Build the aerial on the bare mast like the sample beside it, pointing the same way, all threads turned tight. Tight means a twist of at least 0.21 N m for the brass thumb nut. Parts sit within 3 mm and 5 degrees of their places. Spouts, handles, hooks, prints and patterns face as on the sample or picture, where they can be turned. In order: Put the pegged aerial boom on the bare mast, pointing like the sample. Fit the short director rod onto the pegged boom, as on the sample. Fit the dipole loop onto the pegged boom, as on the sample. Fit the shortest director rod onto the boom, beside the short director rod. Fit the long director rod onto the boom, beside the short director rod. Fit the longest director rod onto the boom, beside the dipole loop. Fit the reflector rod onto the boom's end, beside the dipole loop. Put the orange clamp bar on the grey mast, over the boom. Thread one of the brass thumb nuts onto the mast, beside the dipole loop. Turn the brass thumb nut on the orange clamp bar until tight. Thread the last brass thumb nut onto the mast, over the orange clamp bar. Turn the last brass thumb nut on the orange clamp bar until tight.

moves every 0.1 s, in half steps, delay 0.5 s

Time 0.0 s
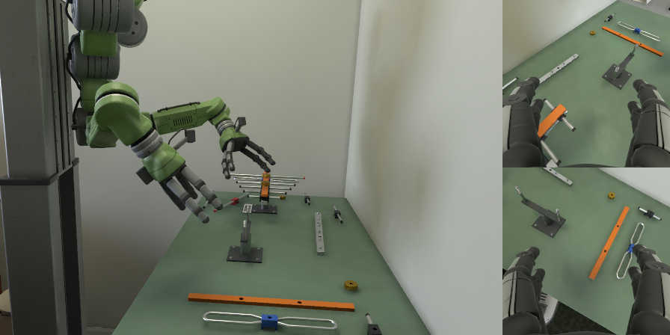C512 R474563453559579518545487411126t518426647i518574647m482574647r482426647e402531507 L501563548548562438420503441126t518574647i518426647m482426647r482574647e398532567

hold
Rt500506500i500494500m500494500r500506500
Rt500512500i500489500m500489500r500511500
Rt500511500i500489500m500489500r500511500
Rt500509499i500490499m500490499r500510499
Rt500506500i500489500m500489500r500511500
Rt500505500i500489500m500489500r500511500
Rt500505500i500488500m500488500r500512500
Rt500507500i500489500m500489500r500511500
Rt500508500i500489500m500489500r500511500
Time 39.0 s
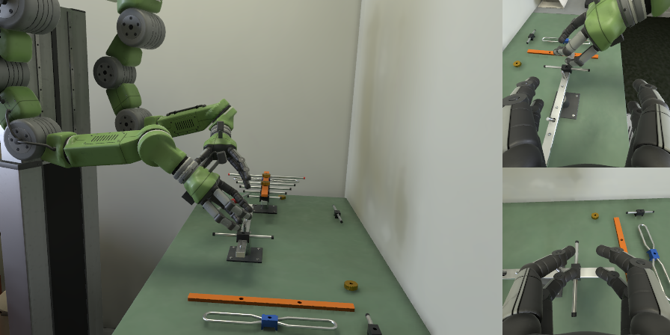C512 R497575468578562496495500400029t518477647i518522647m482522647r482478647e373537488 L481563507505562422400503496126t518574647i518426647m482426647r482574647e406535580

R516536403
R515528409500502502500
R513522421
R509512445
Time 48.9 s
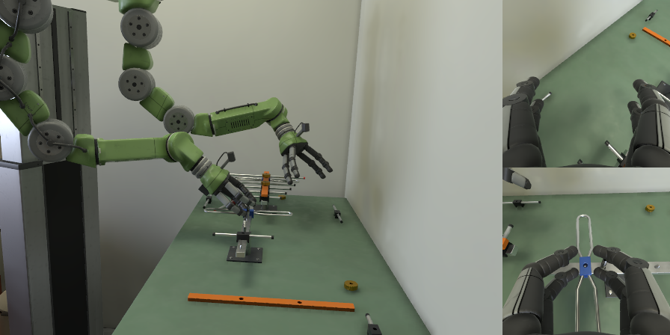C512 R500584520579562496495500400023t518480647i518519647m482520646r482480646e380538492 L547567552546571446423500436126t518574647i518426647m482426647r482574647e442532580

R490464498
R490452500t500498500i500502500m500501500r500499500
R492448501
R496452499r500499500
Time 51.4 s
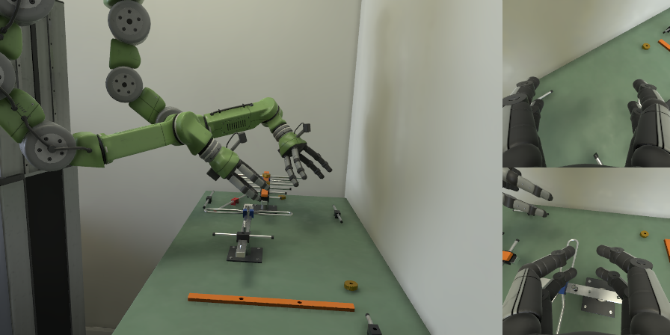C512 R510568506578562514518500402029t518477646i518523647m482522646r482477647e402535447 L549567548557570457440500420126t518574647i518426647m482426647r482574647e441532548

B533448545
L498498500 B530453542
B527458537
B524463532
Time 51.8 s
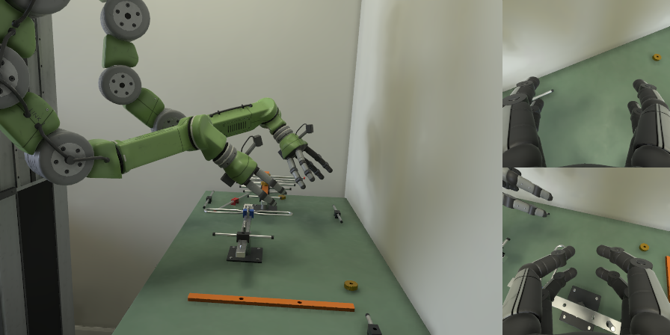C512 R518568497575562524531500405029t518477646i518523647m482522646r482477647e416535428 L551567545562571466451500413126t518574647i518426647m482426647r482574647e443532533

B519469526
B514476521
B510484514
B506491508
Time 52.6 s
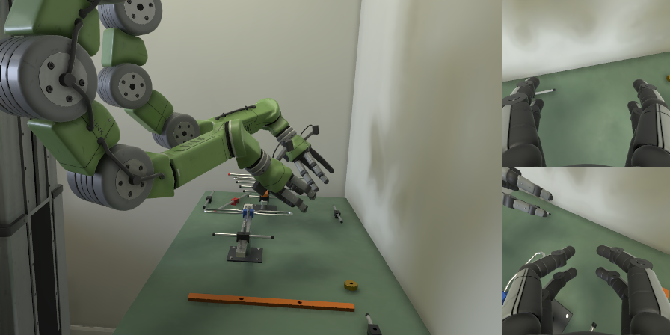C512 R533568487567562541551500414029t518477646i518523647m482522646r482477647e450535397 L556567541568571480472500404126t518574647i518426647m482426647r482574647e453532505

hold
hold
R503500484
R505502470500498500500
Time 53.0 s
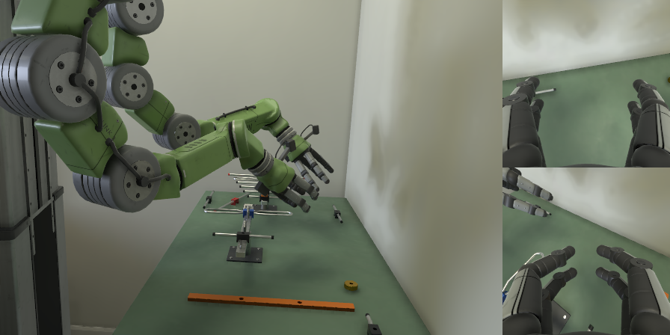C512 R534568487567562541552500415029t518477646i518523647m482522646r482477647e451535396 L555567541568571481473500404126t518574647i518426647m482426647r482574647e453532505

R513508447500492500500
R521514426500486500500
R527520411500476500500
R530524406500468500500
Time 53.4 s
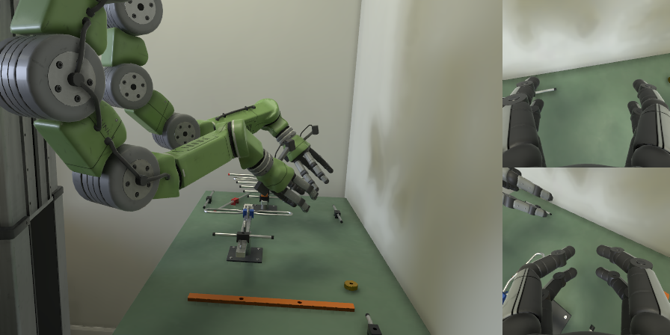C512 R534568488567562541552500415029t518477646i518523647m482522646r482477647e451535396 L555567541568571481473500404126t518574647i518426647m482426647r482574647e453532505

R530526406498464500500
R529528410498462500500
R529528414500462500500
R528528416500462500500
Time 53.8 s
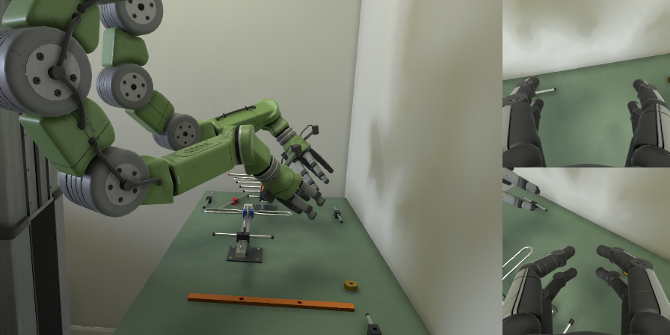C512 R537570477564562545557500418029t518477646i518523647m482522646r482477647e447536390 L555567541568571481473500404126t518574647i518426647m482426647r482574647e453532505

R528528416498460500500
R529528414498460500500
R529528414498462500500
R529528412498462502500
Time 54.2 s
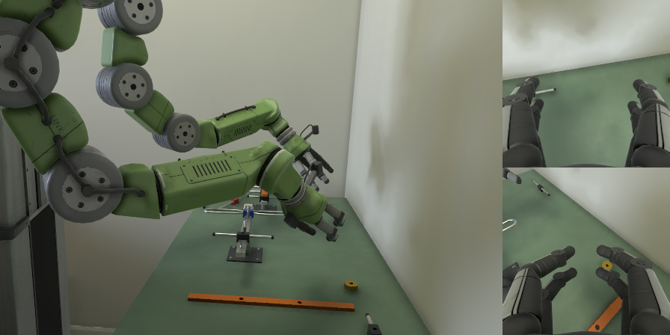C512 R543576458550563559576500435029t518477646i518523647m482522646r482477647e442536387 L555567541568571481473500404126t518574647i518426647m482426647r482574647e453532505

R529526412498462502500
R529524410498464500500
R527520411498472500500
R524514421498482502500
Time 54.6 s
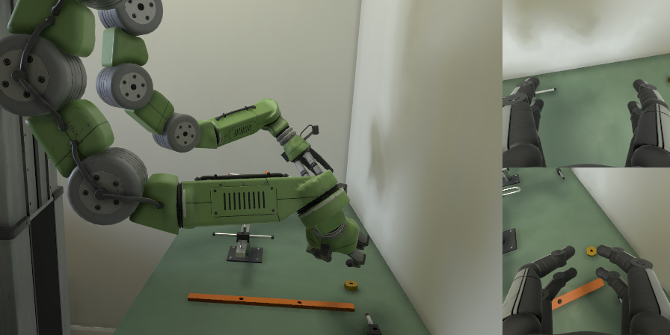C512 R550584438529563572593500463029t518477646i518523647m482522646r482477647e457537389 L555567541568571481473500404126t518574647i518426647m482426647r482574647e453532505

R516508440496490501500
R510502463
R503500484498500500500
hold
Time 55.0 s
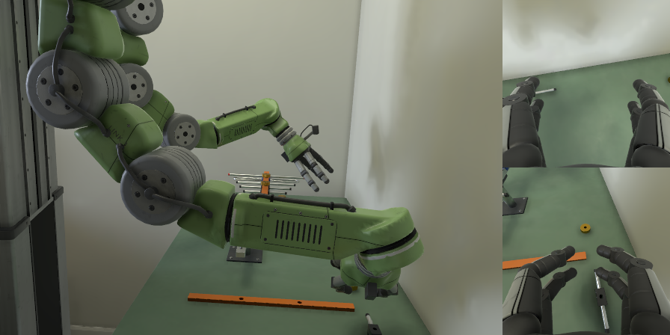C512 R555589421511563577599500487029t518477646i518523647m482522646r482477647e474535385 L555567541568571481473500404126t518574647i518426647m482426647r482574647e453532505

hold
hold
hold
hold
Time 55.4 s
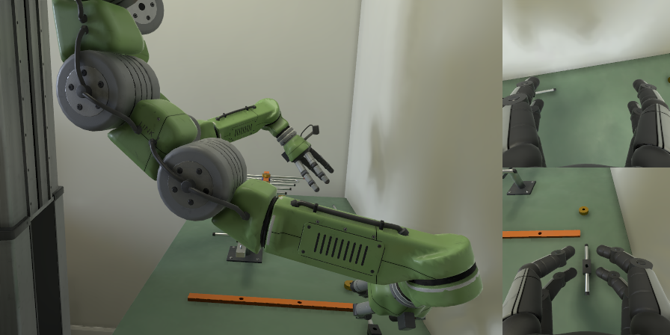C512 R559591407503564577600500496029t518477646i518523647m482522646r482477647e485530379 L556567541568571481473500404126t518574647i518426647m482426647r482574647e453532505

hold
R498498502
hold
hold
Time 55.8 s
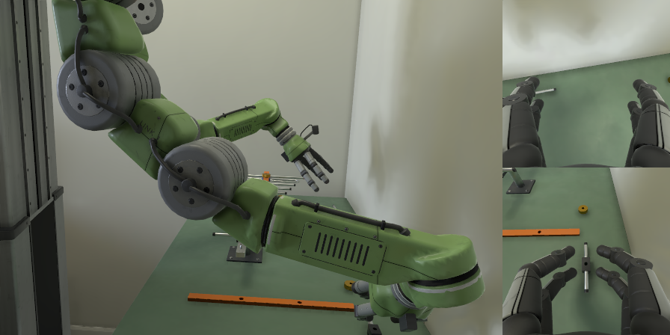C512 R559591407503564577600500495029t518477646i518523647m482522646r482477647e485530379 L555567541568571481473500404126t518574647i518426647m482426647r482574647e453532505

hold
R497504504
R497510508
R496522513
R497532516
R498534514
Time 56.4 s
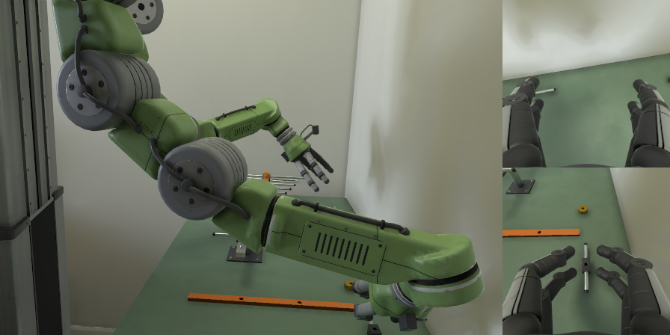C512 R559591407503564577600500495029t518477646i518523647m482522646r482477647e485530379 L555567541568571481473500404126t518574647i518426647m482426647r482574647e453532505

R498530510t500502500i500497500m500498500r500503500
R497524506t500505500i500495500m500496500r500505500
R498514502i500495500m500496500r500505500
R498506500t500505500i500495500m500496500r500505500
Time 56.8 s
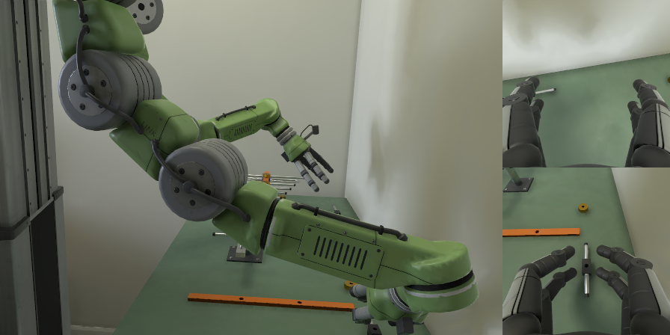C512 R559595409503564577600500495029t518477646i518523647m482522646r482477647e485531379 L555567541568571481473500404126t518574647i518426647m482426647r482574647e453532505

Rt500505500i500495500m500496500r500505500
R498498500t500505500i500495500m500496500r500505500
Rt500505500i500494500m500496500r500505500
Rt500505500i500494500m500501500r500500499
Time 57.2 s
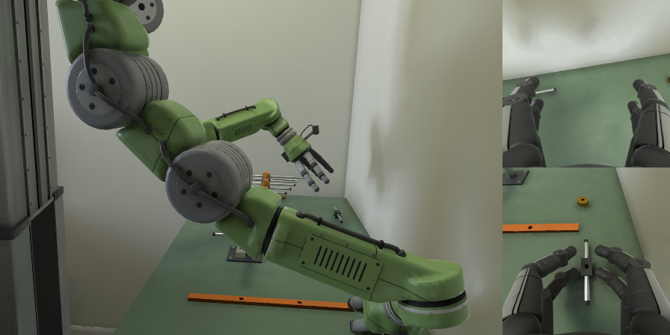C512 R559601411503564577600500495023t518481646i518519647m482520646r482481647e487532380 L555567541568571481473500404126t518574647i518426647m482426647r482574647e453532505

Rt500505500i500494500r500500499
Rt500505500i500494499
Rt500505500i500495500
Rt500502499i500496498m500495499r500504499
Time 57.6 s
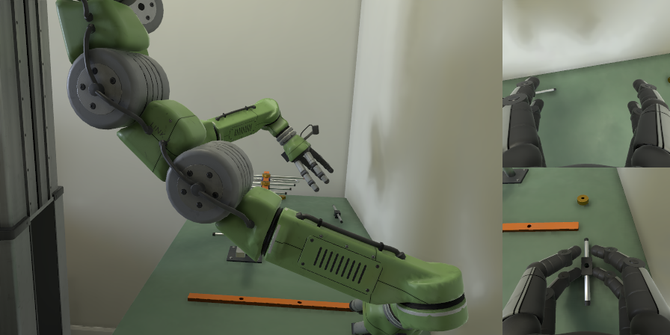C512 R559602411503564577600500495011t518487646i518514647m482517647r482485647e487532380 L555567541568571481473500404126t518574647i518426647m482426647r482574647e453532505

Rt500508495i500487493m500485494r500514494
Rt500502498i500495497m500494498r500505498 L498498498
R498492500t500501499 L498498489
R498482500r500504499 L498498475
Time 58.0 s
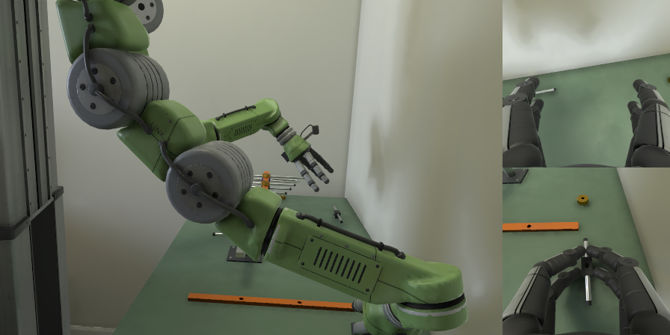C512 R559602411503564577600500495000t518493647i518507647m482518647r482485646e487532380 L555567541568571481473500404126t518574647i518426647m482426647r482574647e453532505

R498470500 L500500453
R496458499500498500500 L499500431
R496448499 L501498413
R498446500 L501498401
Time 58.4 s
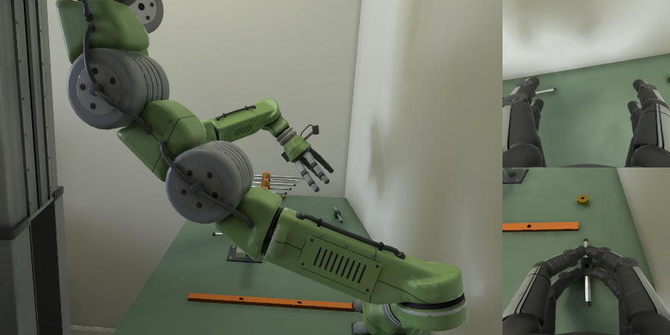C512 R559602411503564577600500495000t518493646i518506646m482516646r482486646e487532380 L555567541568571481473500404126t518574647i518426647m482426647r482574647e453532505

R498458500 L502500395
R498472500 L502498395
L501498397
R500494500 L501500397
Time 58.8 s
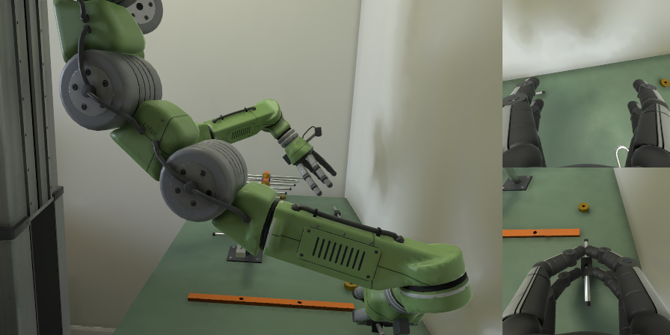C512 R559595411503564576600500496000t518492646i518505646m482516646r482485646e485531380 L556567529568571481473500404126t518574647i518426647m482426647r482574647e450533500

L503500397
L503500397
L501500397
L499498396
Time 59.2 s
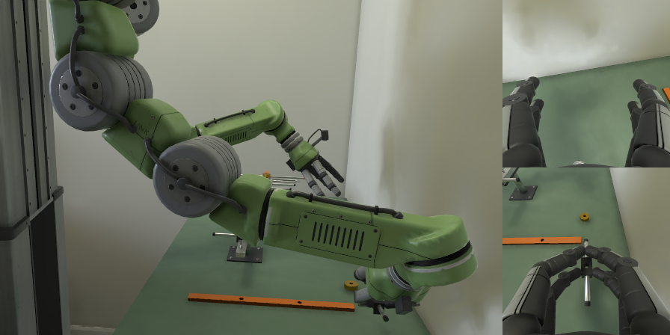C512 R559587411503564576600500496000t518492646i518505646m482516646r482485646e483530381 L556567507568571482473500404126t518574647i518426647m482426647r482574647e443535492

L499498396
L501500399
L501500411
L501498423
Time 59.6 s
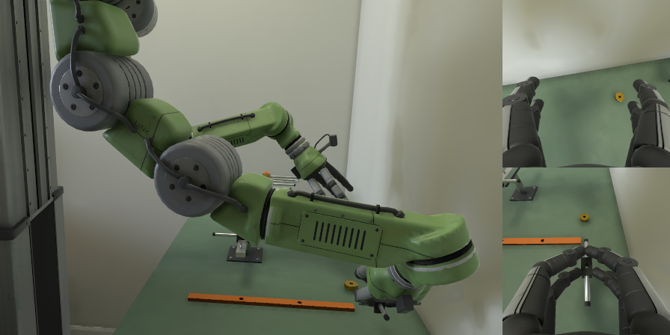C512 R559587411503564577600500496000t518492646i518505646m482516646r482485646e484530381 L558567484568571482473500404126t518574647i518426647m482426647r482574647e439535488

L501498447
L499498467
L498498486
L496498497
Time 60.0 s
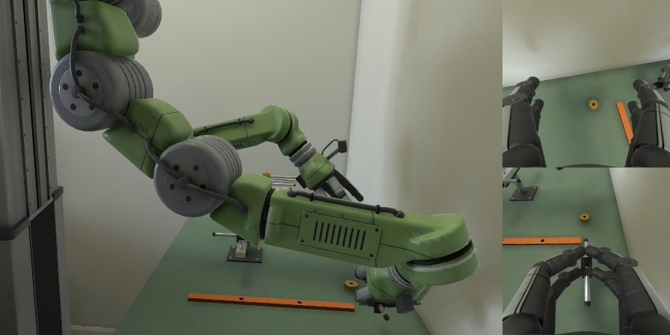C512 R559587411503564577600500496000t518492646i518505646m482516646r482485646e484530381 L558567462568571482473501404126t518574647i518426647m482426647r482574647e440535486

hold
hold
hold
hold
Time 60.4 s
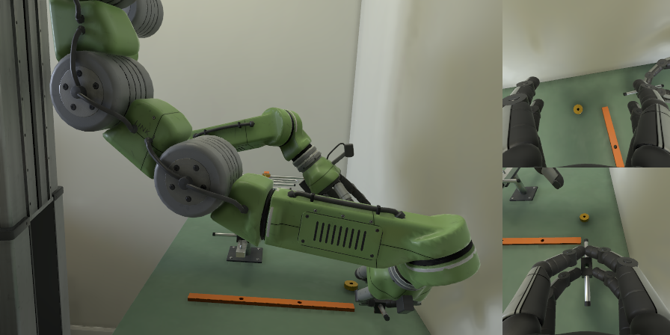C512 R559587411503564577600500496000t518492646i518505646m482516646r482485646e484530381 L559567451568571481473500404126t518574647i518426647m482426647r482574647e442534484

hold
L497498504
hold
hold
L498500502
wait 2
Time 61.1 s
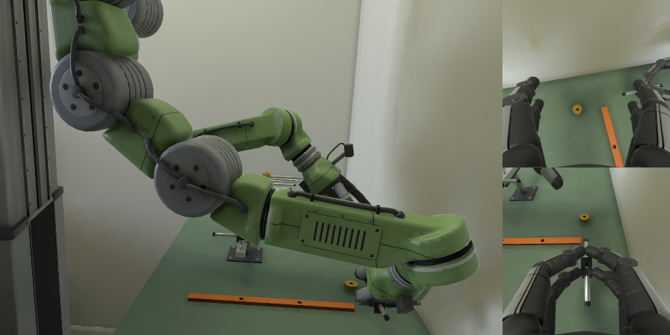C512 R559587411503564577600500496000t518492646i518505646m482516646r482485646e484530381 L559567451568571481473500404126t518574647i518426647m482426647r482574647e442534484

B500504499
B500510496
L497498504 B500517492
B500524488
B500532485
B500539482
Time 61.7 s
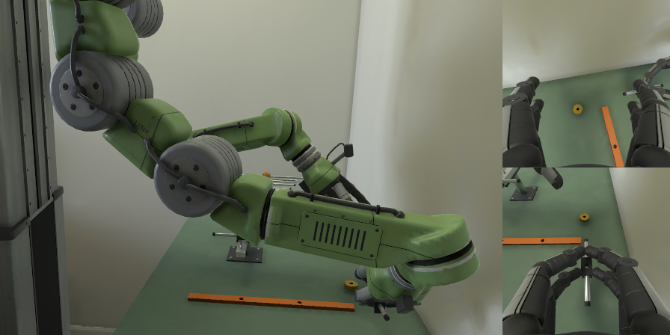C512 R559587411503564577600500496000t518492646i518505646m482516646r482485646e484530381 L559567452568571481473500404126t518574647i518426647m482426647r482574647e442534484

B501545479
B501549477
B501554474
B501559472
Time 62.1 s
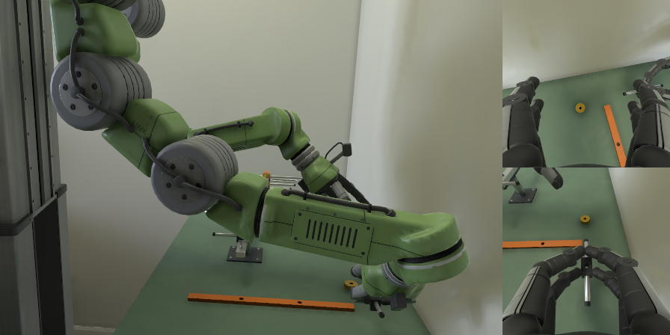C512 R558587414504564577600500494000t518492646i518505646m482516646r482485646e481530386 L558567455568571480471500404126t518574647i518426647m482426647r482574647e442534490

B502563470
B502566469
B502567468
B501568468
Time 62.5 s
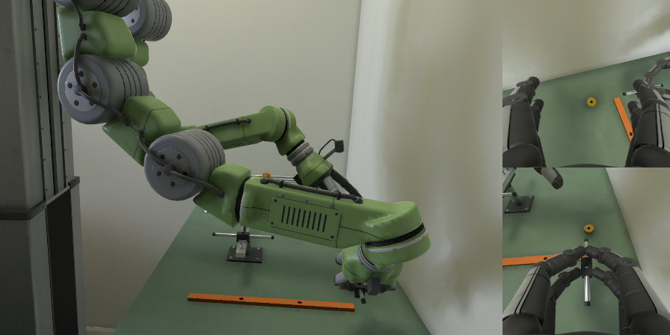C512 R553587425509564576599500488000t518492646i518505646m482516646r482485646e476530401 L556567465566571475465500406126t518574647i518426647m482426647r482574647e443534507

B502570467
B502569468
B502567468
B501565469
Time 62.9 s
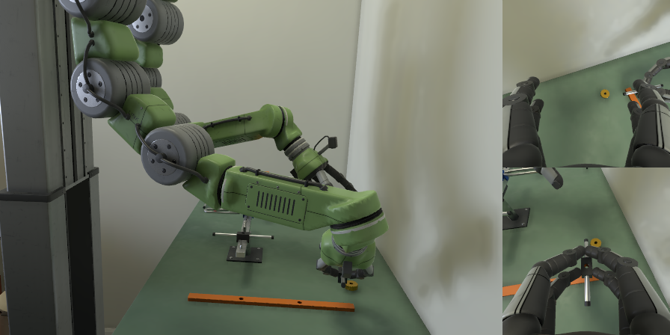C512 R549587440516564575598500479000t518492646i518505646m482516646r482485646e469530423 L555567479564571470457500410126t518574647i518426647m482426647r482574647e446534531

B501563470
B501559472
B502555474
B501550477
